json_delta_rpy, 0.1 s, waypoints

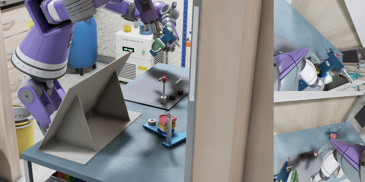R 436 -160 327, 0 57 -82, 46 -73 -51, 72, tips 15 3 125, 24 90 126, 7 90 125, -10 40 66. L 459 -5 218, -50 -85 -15, -71 30 64, 38, tips 14 -21 124, 23 -74 125, 7 -75 126, -10 -43 56. Base. Camera 647 -1857 798, -15 90 -40, 99 16 0

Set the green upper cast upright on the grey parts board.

{"right": {"position": {"x": -10.6, "y": -20.4, "z": 13.1}, "rotation": {"roll": -14.0, "pitch": -0.9, "yaw": 3.1}, "grip": 0.76, "thumb": {"thumb_x": 0.0, "thumb_y": 0.1, "thumb_z": 0.0}, "index": {"index_x": 0.0, "index_y": 0.7, "index_z": -0.1}, "middle": {"middle_x": 0.0, "middle_y": 0.8, "middle_z": -0.1}, "ring": {"ring_x": 0.0, "ring_y": 0.0, "ring_z": -0.3}}, "left": {"position": {"x": -2.1, "y": -3.7, "z": -12.0}, "rotation": {"roll": 6.2, "pitch": -10.9, "yaw": -8.1}, "grip": 0.25, "thumb": {"thumb_x": 4.1, "thumb_y": -28.3, "thumb_z": -8.7}, "index": {"index_x": -1.7, "index_y": 16.4, "index_z": -3.8}, "middle": {"middle_x": -0.6, "middle_y": 18.8, "middle_z": -6.4}, "ring": {"ring_x": 0.0, "ring_y": 0.0, "ring_z": -0.1}}, "base": {"forward": 0.1, "left": 0.4, "turn_left": 0.0}}
